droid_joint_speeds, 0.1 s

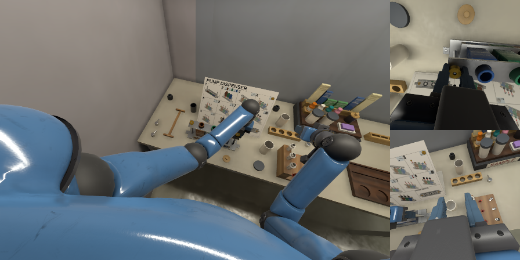R joints 16 9 133 10 -98 -9, 541 -311 1124, 71 -3 -70, -4 -100 0, 40. L joints -31 37 63 0 -100 -155, 565 -78 935, 0 0 -100, 10 99 0, 25. Torso joints 742. Base. Head 18 58. Camera 96 21 1653, 50 16 -85, 31 -95 0

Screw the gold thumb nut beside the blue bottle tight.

[0.00, 0.00, 0.01, 0.00, 0.00, 0.00, 0.57, 0.00, 0.00, 0.00, 0.00, -0.01, -0.62, 0.85, 0.000, 0.000, 0.000, 0.00, 0.00, 0.00]
